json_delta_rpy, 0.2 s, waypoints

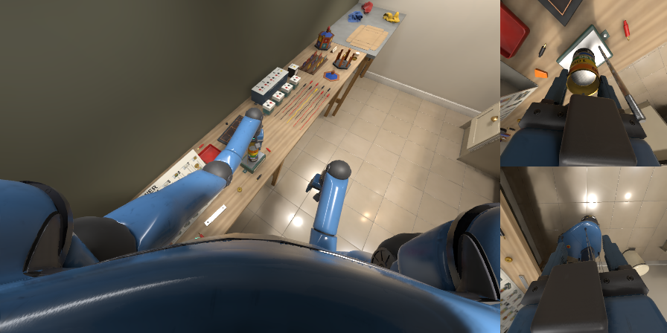R 380 -292 168, 0 0 -100, -43 -90 0, 69. L 628 12 165, 0 0 -100, 6 -100 0, 58. Base. Camera 95 3 909, 48 2 -87, 5 -100 0

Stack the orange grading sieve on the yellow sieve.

{"right": {"position": {"x": 0.0, "y": -0.1, "z": -0.1}}, "left": {"position": {"x": 0.2, "y": -0.1, "z": -0.3}, "rotation": {"roll": 0.1, "pitch": 0.0, "yaw": 0.0}, "grip": 0.73}}
